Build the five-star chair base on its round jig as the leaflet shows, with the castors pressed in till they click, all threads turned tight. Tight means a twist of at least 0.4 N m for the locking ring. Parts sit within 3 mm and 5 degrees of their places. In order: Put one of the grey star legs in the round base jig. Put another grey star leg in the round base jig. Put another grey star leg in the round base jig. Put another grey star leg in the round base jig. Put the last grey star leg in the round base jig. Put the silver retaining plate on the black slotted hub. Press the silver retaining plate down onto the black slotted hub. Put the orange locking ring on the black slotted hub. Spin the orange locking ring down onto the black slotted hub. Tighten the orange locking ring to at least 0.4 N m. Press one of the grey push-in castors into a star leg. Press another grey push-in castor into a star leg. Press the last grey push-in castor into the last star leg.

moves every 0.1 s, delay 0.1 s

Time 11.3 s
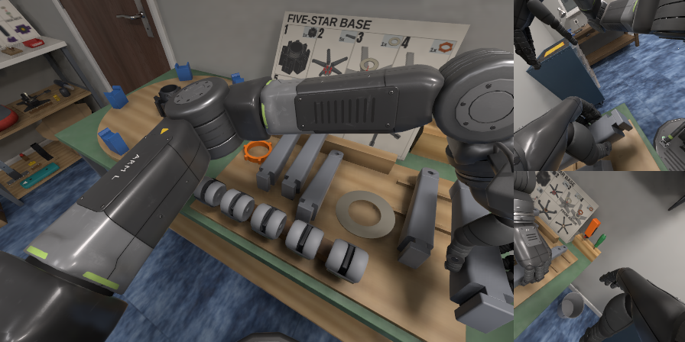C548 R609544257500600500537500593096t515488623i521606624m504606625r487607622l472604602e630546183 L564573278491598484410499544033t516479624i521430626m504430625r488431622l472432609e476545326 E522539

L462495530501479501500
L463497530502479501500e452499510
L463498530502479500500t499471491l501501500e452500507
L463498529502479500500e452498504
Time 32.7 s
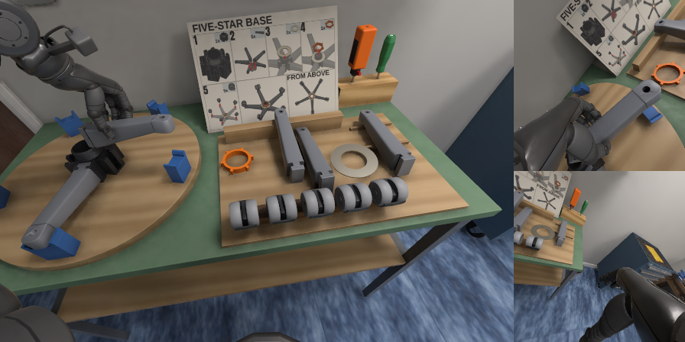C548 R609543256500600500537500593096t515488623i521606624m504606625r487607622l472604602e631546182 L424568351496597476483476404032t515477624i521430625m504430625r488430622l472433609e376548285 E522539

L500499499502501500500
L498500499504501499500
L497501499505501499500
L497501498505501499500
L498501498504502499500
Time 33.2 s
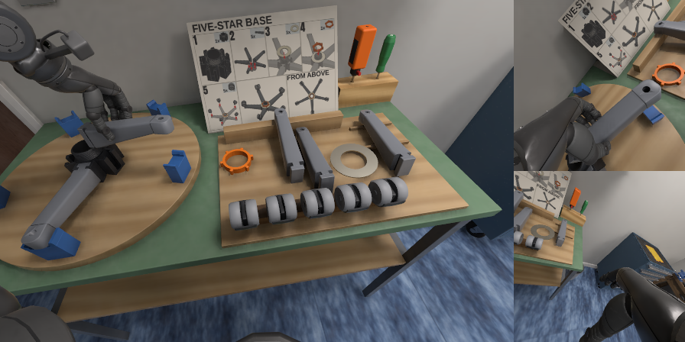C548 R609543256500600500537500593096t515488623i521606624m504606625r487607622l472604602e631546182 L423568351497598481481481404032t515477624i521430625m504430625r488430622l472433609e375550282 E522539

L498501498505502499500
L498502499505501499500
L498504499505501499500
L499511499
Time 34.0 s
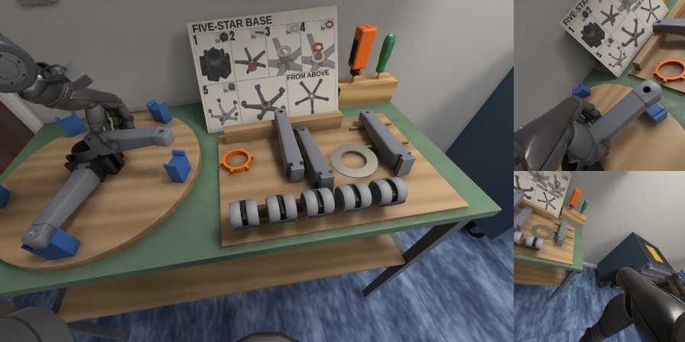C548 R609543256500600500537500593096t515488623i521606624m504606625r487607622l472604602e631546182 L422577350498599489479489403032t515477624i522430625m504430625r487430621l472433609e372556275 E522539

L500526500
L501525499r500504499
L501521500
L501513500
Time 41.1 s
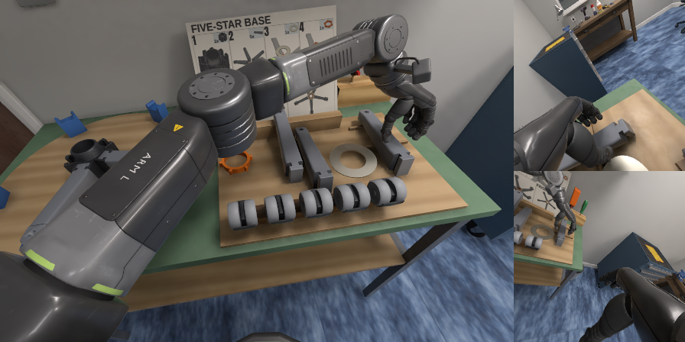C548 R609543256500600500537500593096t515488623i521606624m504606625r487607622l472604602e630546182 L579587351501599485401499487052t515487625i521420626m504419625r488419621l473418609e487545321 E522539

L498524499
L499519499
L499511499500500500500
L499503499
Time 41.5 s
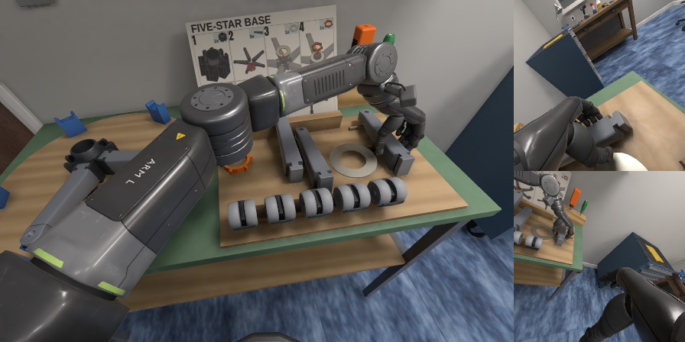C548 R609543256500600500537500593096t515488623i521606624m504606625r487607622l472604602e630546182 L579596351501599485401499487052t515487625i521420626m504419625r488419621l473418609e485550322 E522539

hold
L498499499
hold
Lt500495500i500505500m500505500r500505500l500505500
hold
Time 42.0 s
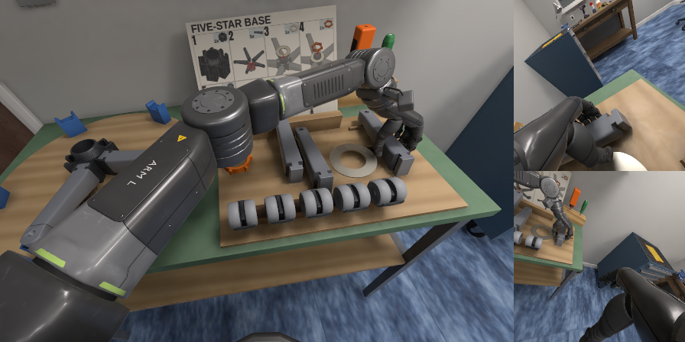C548 R609543256500600500537500593096t515488623i521606624m504606625r487607622l472604602e630546182 L579596351501599485401499487052t515487625i521420626m504420625r488419621l473418609e485550322 E522539

Lt500495500i500505500m500505500r500505500l500505500
Lt500496500i500506500m500505500r500505500l500505500
Lt500496500i500506500m500505500r500505500l500505500
Lt500496500i500506500m500505500r500505500l500505500
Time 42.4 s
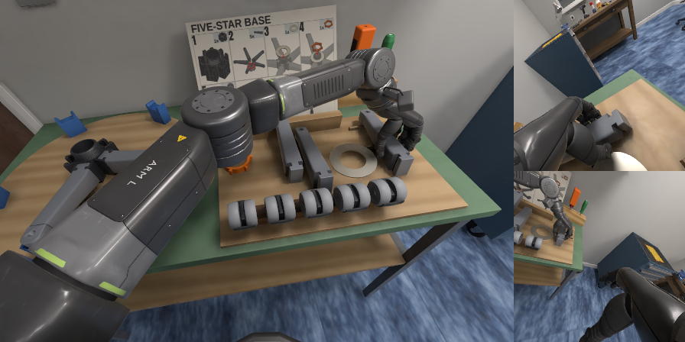C548 R609543256500600500537500593096t515488623i521606624m504606625r487607622l472604602e630546182 L579596351501599485401499487039t515481625i521427626m504426625r488426621l473425609e485550322 E522539

Lt500501500i500502500m500506500r500505500l500505500
Lt501490498i500506499m500502499r500506500l500505500
Lt501478494i500511497m500504498r500502500
Lt502468491i500515496m500505498r500503499
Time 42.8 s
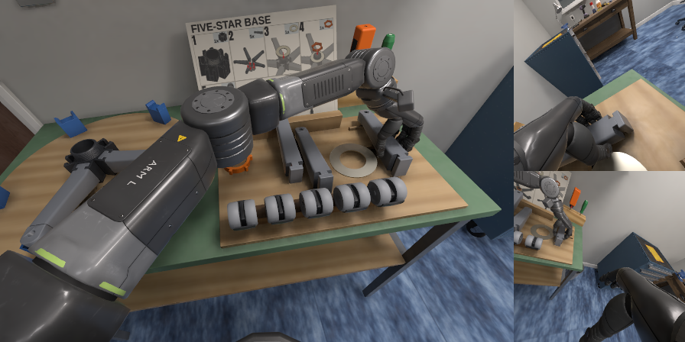C548 R609543256500600500537500593096t515488623i521606624m504606625r487607622l472604602e630546182 L579596351501599485401499487036t516481625i521430626m504430625r488431622l473431609e485550322 E522539

Lt501470491r500503499
Li499517495m501507498l500502500
Lm501508498
hold
Lt500471491
hold
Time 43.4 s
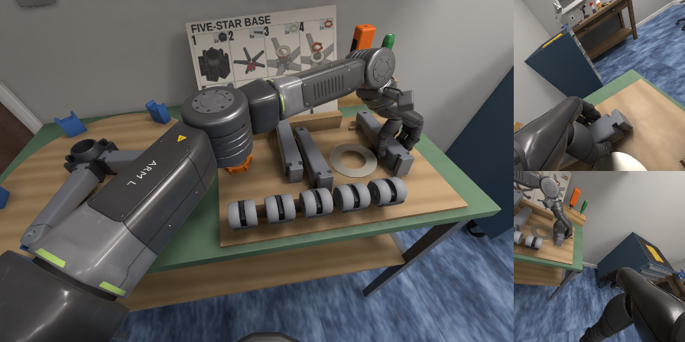C548 R609543256500600500537500593096t515488623i521606624m504606625r487607622l472604602e630546182 L579596351501599485401499487033t516478624i520430626m504430625r487430622l472432609e485550322 E522539

L499491500
L499478500e502486497
L496461499500499500500e499476499
L490449499501498500500e492470501
L476451499501494501500e472471507
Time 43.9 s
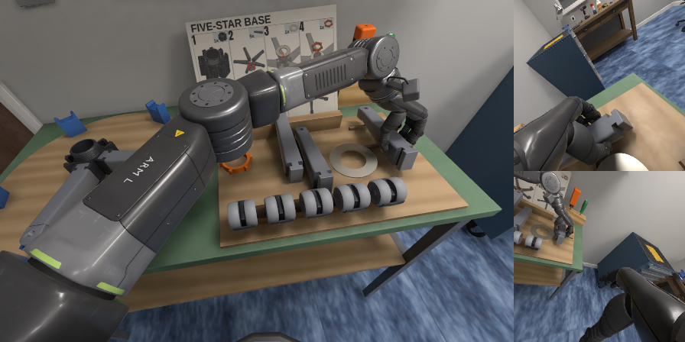C548 R609543256500600500537500593096t515488623i521606624m504606625r487607622l472604602e630546182 L579587351501599485401499486033t516478624i520430626m504430625r487430622l472432609e484542322 E522539

L459463499501489501500t499471491l501502499e449473514
L444481498500486501500e433477516
L437491497500485501500
L436494496500484501500
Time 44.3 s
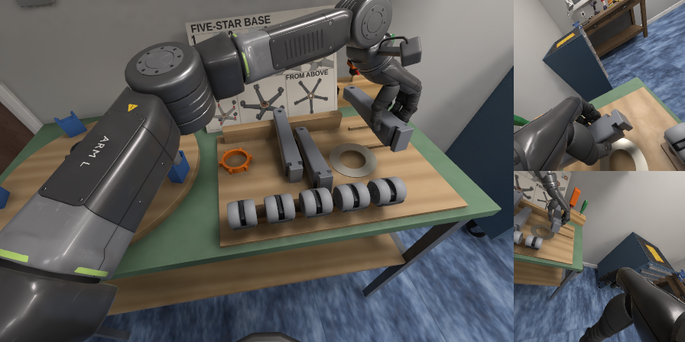C548 R609543256500600500537500593096t515488623i521606624m504606625r487607622l472604602e630546182 L563575351502599486404498472033t516478624i520430625m504430625r487431622l473432609e461533328 E522539

L437496496501484501500
L438496496501484502500e439485494
L437495497501484502500e442486490
L438495497500484502500e444489486
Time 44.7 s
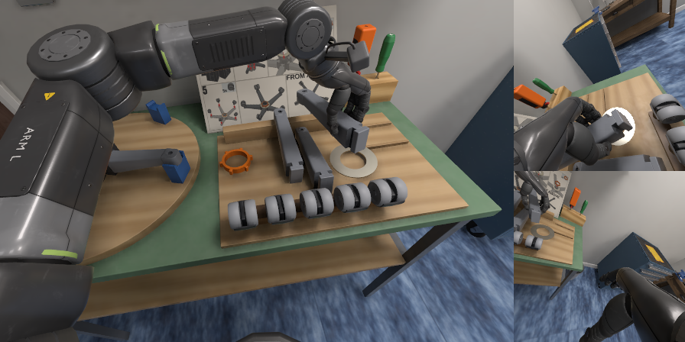C548 R609543256500600500537500593096t515488623i521606624m504606625r487607622l472604602e630546182 L542574350504599488411498454033t516478624i520430625m504430625r487431622l473432609e442529327 E522539

L437495498500484502500e445492483
L437496497500484502500e448496481
L437496497501484502500e449501479
L438495497501484502500e450503476
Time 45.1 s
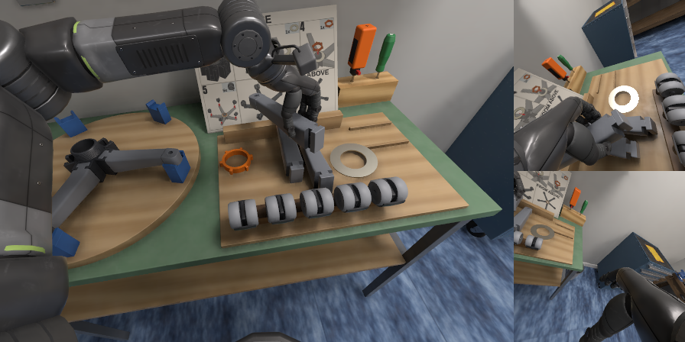C548 R609543256500600500537500593096t515488623i521606624m504606625r487607622l472604602e630546182 L519573350505599489423497436033t516479624i520430625m504430625r487431622l473432609e421526321 E522539

L437495498501484502500t498471491m500507498r501504499l501501500e452507474
L437495498500484502500e454510472
L437495498500484502500e456512470
L438496497500485502500
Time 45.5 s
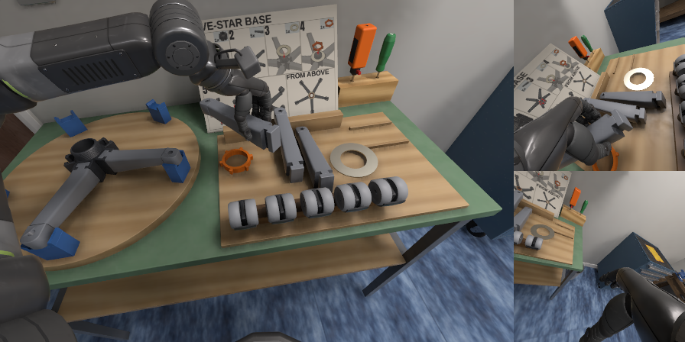C548 R609543256500600500537500593096t515488623i521606624m504606625r487607622l472604602e630546182 L495572349505600492439497421033t515479624i520430625m504430625r488430622l473431609e401528311 E522539

L438495497501485502500
L437496497501484503500
L438495498501484503500
L438495498500484502500
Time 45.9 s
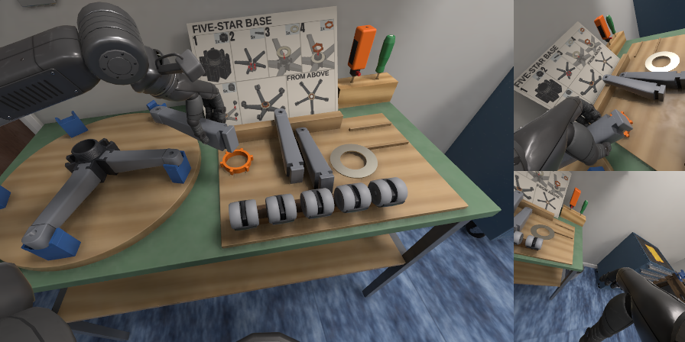C548 R609543256500600500537500593096t515488623i521606624m504606625r487607622l472604602e631546182 L469571348505600494459496409033t515479624i520430625m504430625r488430622l473431609e384539296 E522539

L438495498500484502500
L438495498501484502500
L439495498501484503500
L438495498501484503500
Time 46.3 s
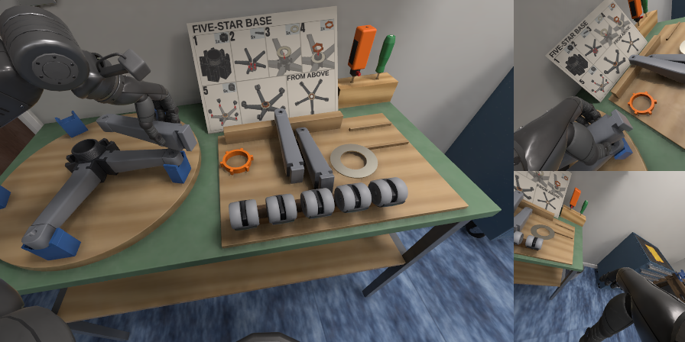C548 R609543256500600500537500593096t515488623i521606624m504606625r487607622l472604602e631546182 L448570348505600495477497403033t515479624i520430625m504430625r488430622l473431609e377547287 E522539

L438496498500484502500e491526473
L438496498500485502500e493526477
L439496498500485502500
L438495499500484503500
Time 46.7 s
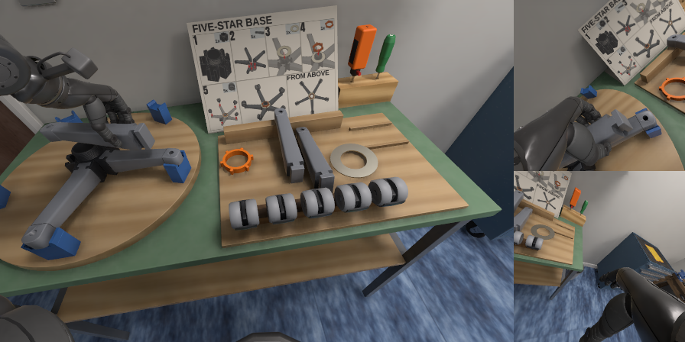C548 R609543256500600500537500593096t515488623i521606624m504606625r487607622l472604602e631546182 L425568347504600497498497400033t515479624i520430625m504430625r488430622l473431609e372557276 E522539

L438495499501484503500
L439495498501484502500e498515484
L439495498501484502500e499514487
L439495498500484502500i501516496l500501500e500510492
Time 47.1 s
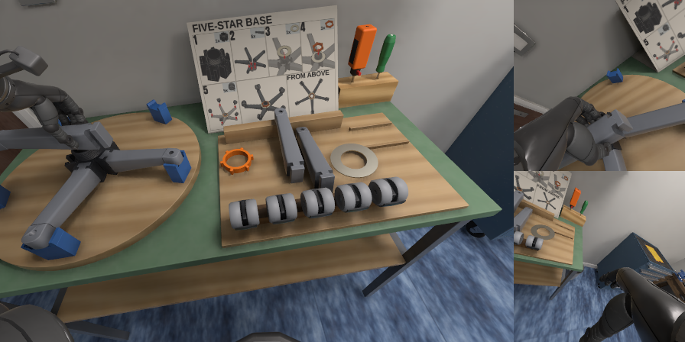C548 R609543256500600501537499593096t515488623i521606624m504606625r487607622l472604602e631546182 L398567346503600499522499402033t515479624i520430625m504430625r488430622l473431609e371565267 E522539

L439496498500484503500
L449499499500486502500
L465505500500491502500
L482508500500495502500
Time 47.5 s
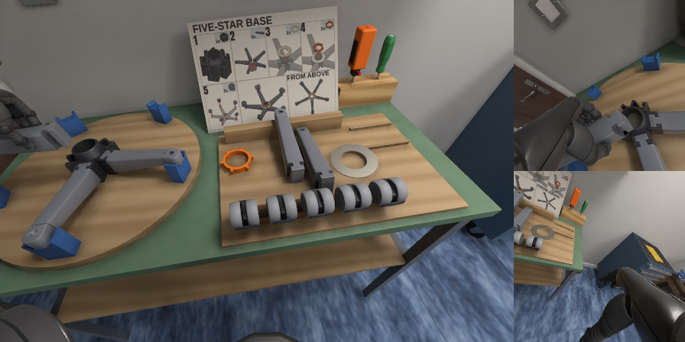C548 R609543256500600500537500593096t515488623i521606624m504606625r487607622l472604602e631546182 L377567346501600500541499409033t515479624i522430626m504430625r488430622l473431609e371567264 E522539

L493505500
hold
hold
hold
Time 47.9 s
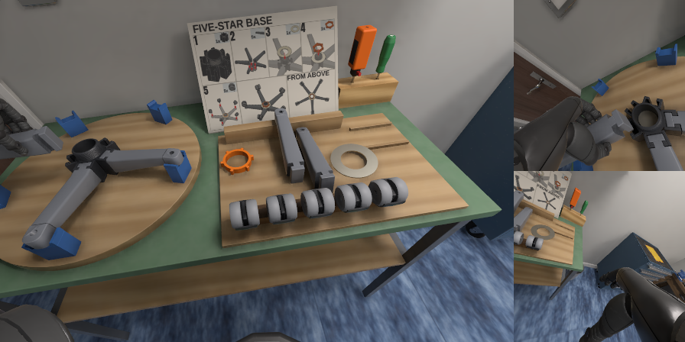C548 R609543256500600500537499593096t515488623i521606624m504606625r487607622l472604602e631546182 L373569346500600500543500410033t515479624i522430626m504430625r488430622l473431609e371568263 E522539

hold
L502499501
L503499502
hold
hold
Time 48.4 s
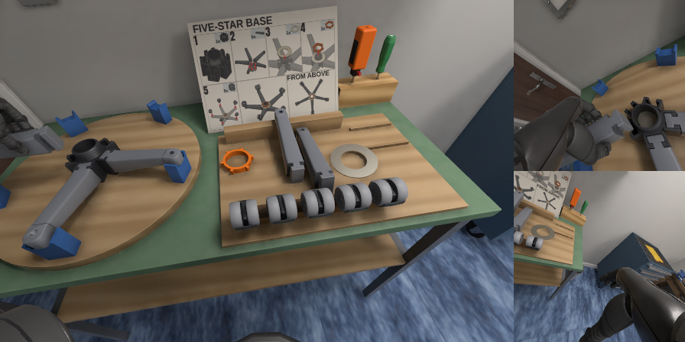C548 R609543256500600500537499593096t515488623i521606624m504606625r487607622l472604602e631546182 L374569346500600500543500410033t515479624i522430626m504430625r488430622l473431609e371568263 E522539

hold
L501504501499500501500
L500510502498500503500
L500517502
L500521501e501509493
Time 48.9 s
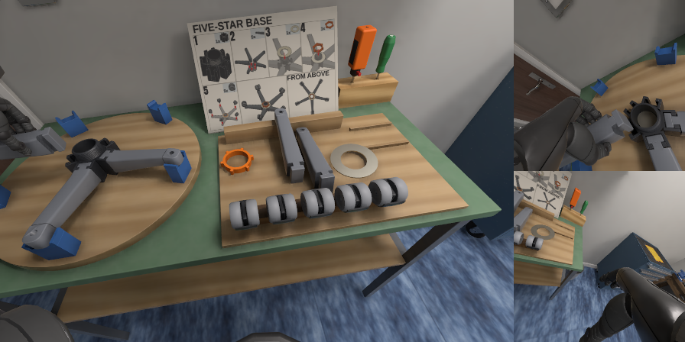C548 R609543256500600500537499593096t515488623i521606624m504606625r487607622l472604602e631546182 L374572347498600498543500410033t515479624i522430626m504430625r488430622l473431609e370568263 E522539

L501524500
L501525500
L501525500
L501526500t500471491l502502500
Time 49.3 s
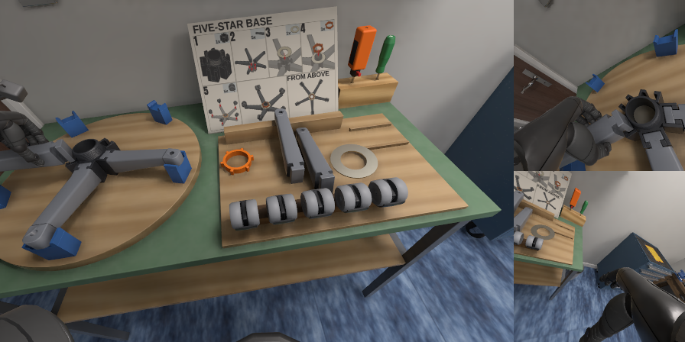C548 R609543256500600501537499593096t515488623i521606624m504606625r487607622l472604602e631546182 L373581347497600498543500410033t515479624i522430626m504430626r488430622l473430609e371572259 E522539

L501528500
L500534500t504471491r500504499l500501500e502511490
L499530500
hold
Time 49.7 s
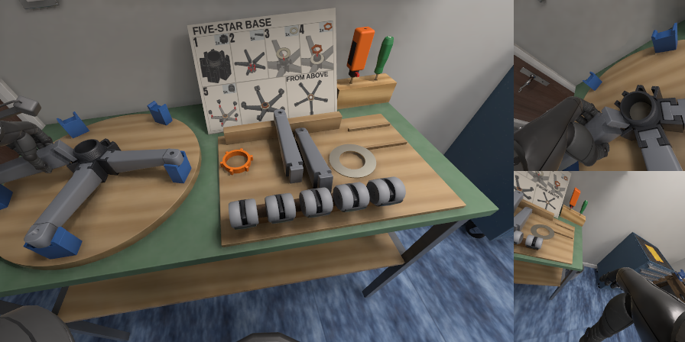C547 R609544257500600501537500593096t515488623i521606624m504606625r487607622l472604602e630546183 L373588347497600498543500410025t513473623i522434625m504433625r488431621l473430609e370574257 E522539

Lt502483495i499511497m500505499r500502500l500505499
Lt500488497m500504499l501505499
Lt499488497i499510497r500502500
L500500501t500494498i500505499m501500500r500501500l501502500
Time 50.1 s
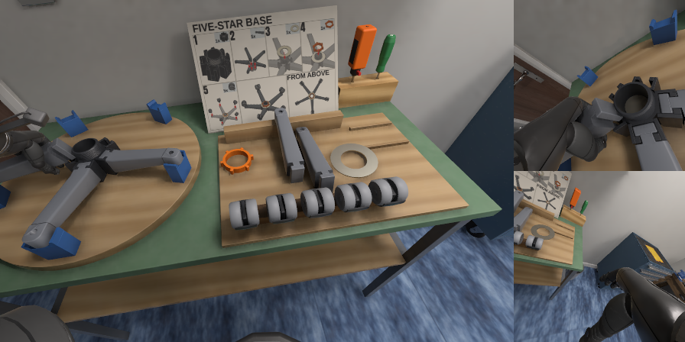C548 R609543256500600501537499593096t515488623i521606624m504606625r487607622l472604602e631546182 L373591347497600498543500410009t515464621i521439624m504440623r488435621l473432609e371575255 E522539

Lt501499499i501500500m500498501r500499500l500499500
Lt501500499i500499500m500496501r500498500l500498500
Lt501500499i500498499m499496500r500497500l500497500
Lt500501500i500498500m500496500r500497500l500497500
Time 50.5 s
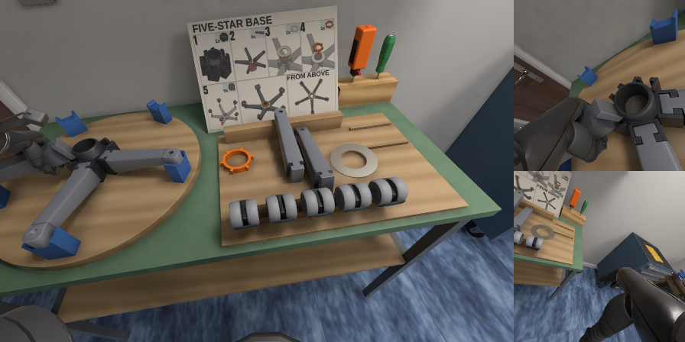C548 R609543256500600501537499593096t515488623i521606624m504606625r487607622l472604602e631546182 L373591347497600498543500410013t516466621i522438624m504437624r488434621l473430609e371575255 E522539

Lt500501500i500497500m500496500r500496500l500497500
Lt499512502i500489501m500489501r500491500l500491500
Lt499522503i500486501m500487501r500488501
Lt500518503i499487501m500489501l500493500
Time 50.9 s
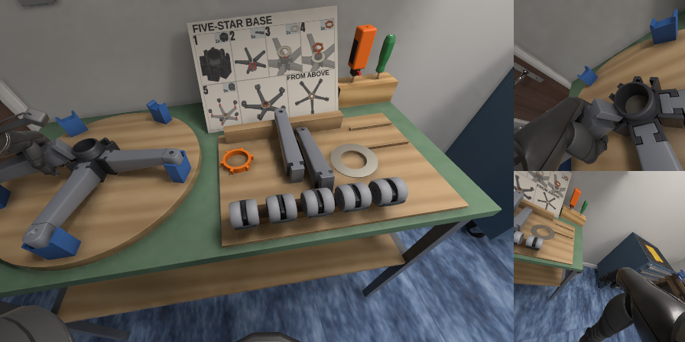C548 R609543256500600500537499593096t515488623i521606624m504606625r487607622l472604602e631546182 L373591347497600498543500410027t515472622i522431624m504429624r488427621l473423609e371575255 E522539

Lm500494501l499495500
Lm500497501
hold
hold
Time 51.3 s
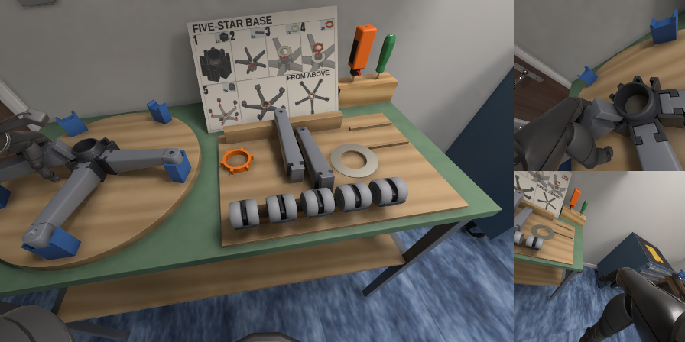C548 R609543256500600500537499593096t515488623i521606624m504606625r487607622l472604602e631546182 L373591347497600498543499410052t515487624i521420626m504420625r488420622l472417609e371575255 E522539

Li500499501
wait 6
L501497500500500499500
L500494500501499497500
L500492500503498495500
L499491500504498494500
L499491499504499494500
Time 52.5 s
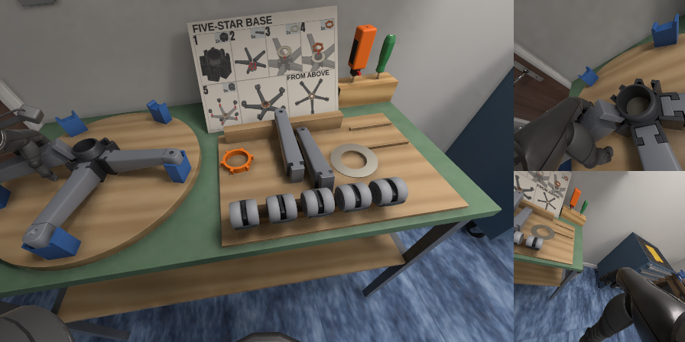C548 R609543256500600500537499593096t515488623i521606624m504606625r487607622l472604602e631546182 L373589347502600500544500410052t515487624i521420626m504420625r488420622l472417609e371575255 E522539

L500490499503499494500
L500491499503498495500
L500491500504498495500
L499491500504498494500
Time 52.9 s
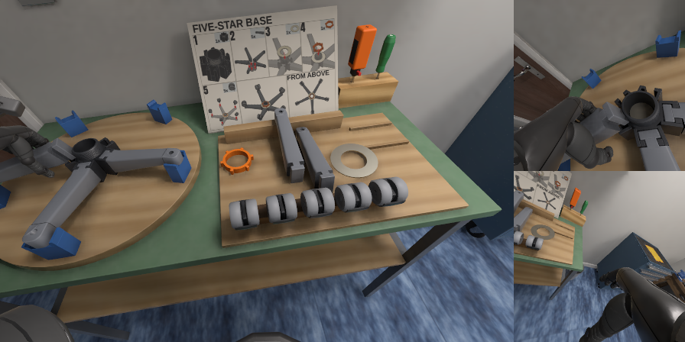C548 R609543256500600500537499593096t515488623i521606624m504606625r487607622l472604602e631546182 L373586346509599505546500411052t515487624i521420626m504420625r488420622l472417609e372577254 E522539

L499490500504499494500
L499491500503499495500
L500491500503499495500
L500493500502499496500
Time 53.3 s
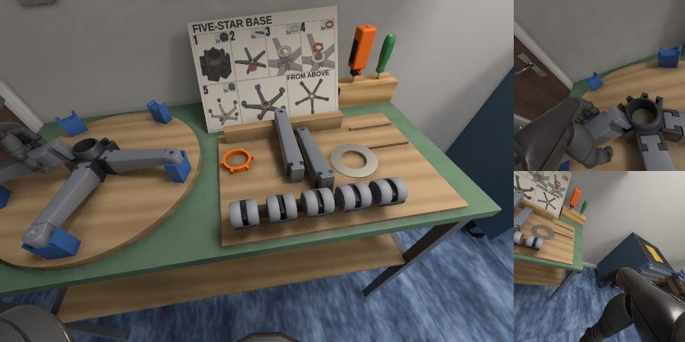C548 R609543256500600500537499593096t515488623i521606624m504606625r487607622l472604602e631546182 L373583347516598510548501412052t515487624i521420626m504420625r488420622l472417609e372578254 E522539

hold
hold
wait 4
L501500500
hold
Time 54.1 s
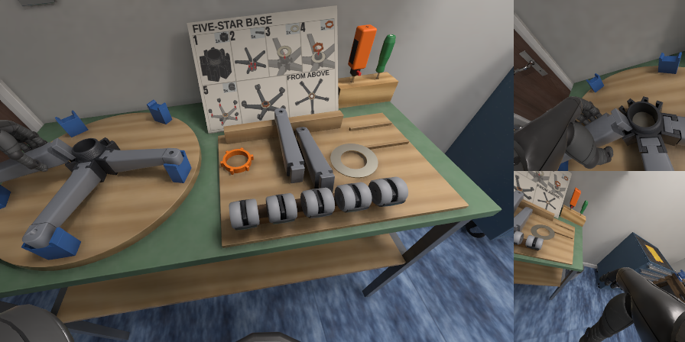C548 R609543256500600500537499593096t515488623i521606624m504606625r487607622l472604602e631546182 L373582346519597512548501412052t515487624i521420626m504420625r488420622l472417609e372578254 E522539

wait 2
Lt500495500i500505500m500505500r499505500l500506500
hold
Lt500495500i500505500m500505500r500505500l500506500
Lt499496500i500506500m500505500r500506500l500506500
Lt499496500i500507500m500505500r500506500l500506500
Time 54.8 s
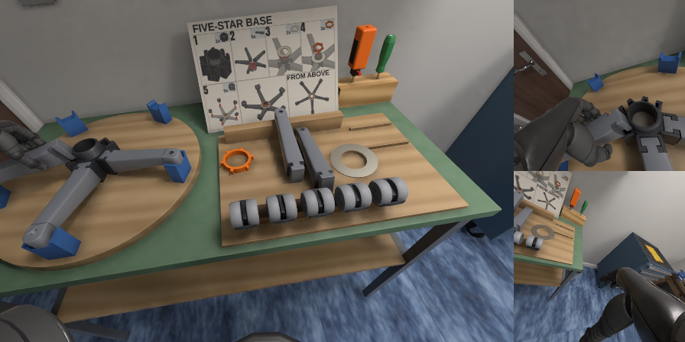C548 R609543256500600500537499593096t515488623i521606624m504606625r487607622l472604602e631546182 L373582346519597512548501412042t516482624i521425626m504425625r487425622l472423609e372578254 E522539

Li500507500m500505500r500506500l500506500
Lt500501500i500502500m500505500r500501500l500505500
Lt501490498i500506498m500502499r500502499l500505500
Lt502478495i500511497m500504498r500503499l500501500
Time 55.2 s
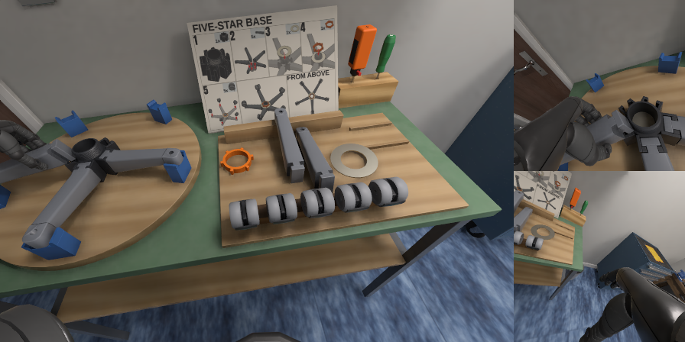C548 R609543256500600500537499593096t515488623i521606624m504606625r487607622l472604602e631546182 L373582346519597512548501412037t515482624i521430626m504430626r487429622l472430609e372578254 E522539

Lt503469491i500515495m500505497r500504499l501501500
Lt503471492i500514496m500506498l501502500
Lt503471492i499516496m500507498l500502500
Lr501504499
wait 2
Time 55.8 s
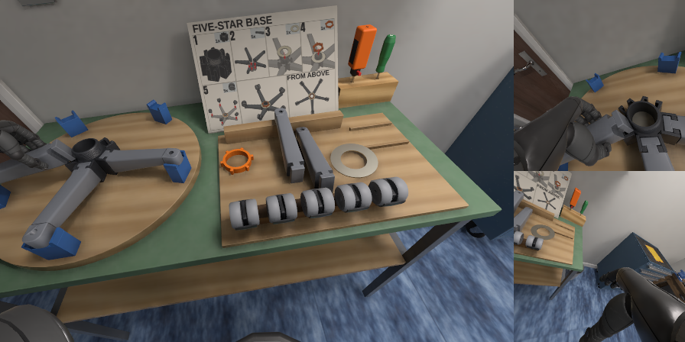C548 R609543256500600500537499593096t515488623i521606624m504606625r487607622l472604602e631546182 L373582346519597511548501412034t515479624i521431626m504430625r488429622l472430609e372578254 E522539

hold
L501494500e501502505
L501486500499499502500
L501480501498500504500
L502480501496501507500
L502483501495502509500
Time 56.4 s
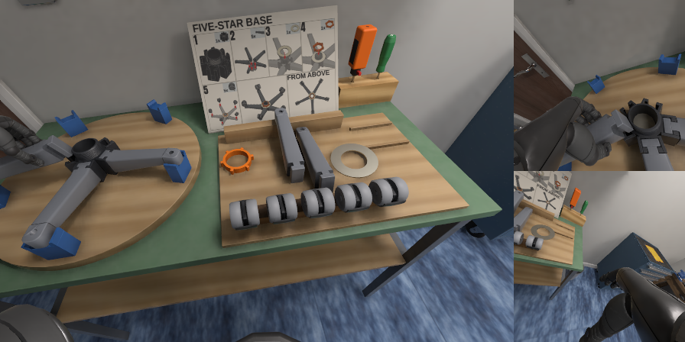C548 R609543256500600500537499593096t515488623i521606624m504606625r487607622l472604602e631546182 L373577346516598510548501412034t516479624i521430626m504430625r488430621l472430609e372575257 E522539

L503484501495503510500
L502485501495503510500t500471491m501507498l501502500
L502486501495502509500
L502490501496501506500
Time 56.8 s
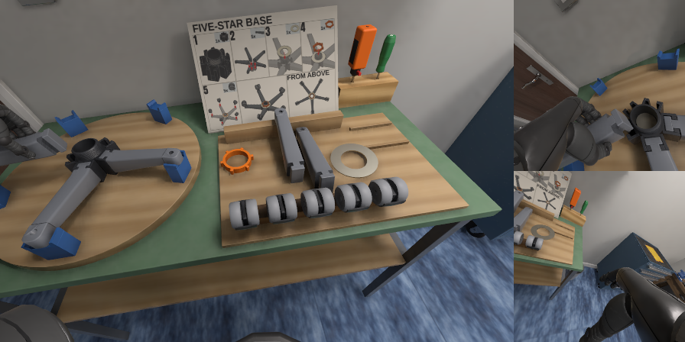C548 R609543256500600500537499593096t515488623i521606624m504606625r487607622l472604602e631546182 L373571346504600503544501410034t516479624i521430626m504430625r488430621l472431609e370569261 E522539

hold
hold
hold
L500500501499501502500
L500502502498501504500
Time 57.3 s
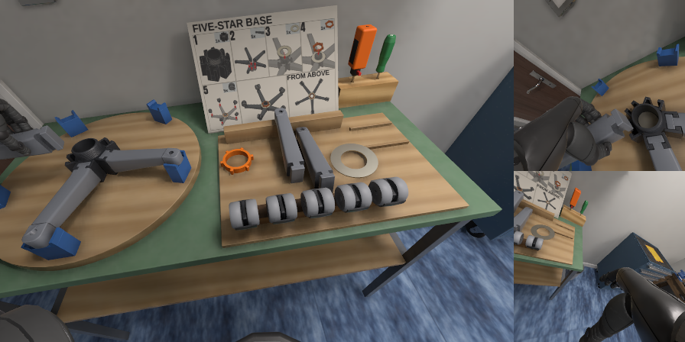C548 R609543256500600500537500593096t515488623i521606624m504606625r487607622l472604602e631546182 L373570346501600501544500410034t516479624i521430626m504430625r488430621l472431609e370568263 E522539

L501506502497502504500
L501510502498501504500t499472491
L501515501
L501519501e501508494
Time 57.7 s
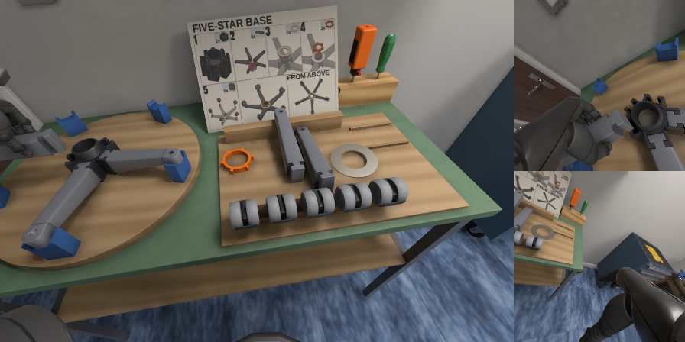C548 R609543256500600500537500593096t515488623i521606624m504606625r487607622l472604602e631546182 L373573347495600498542500409034t516479624i521430626m504430625r488430621l472431609e370568262 E522539

L501523500
L501524500
L501524500
L500524500
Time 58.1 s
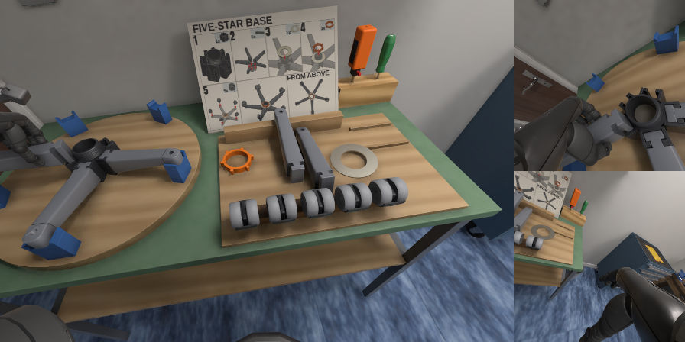C548 R609543256500600500537499593096t515488623i521606624m504606625r487607622l472604602e631546182 L373582347495600498542500409034t516479624i521430626m504430625r488430621l472431609e370571258 E522539

L500523500
L500520500e501507492
L501512500e501506495
Lt498471491m500506498r500503500l501502499e501504499
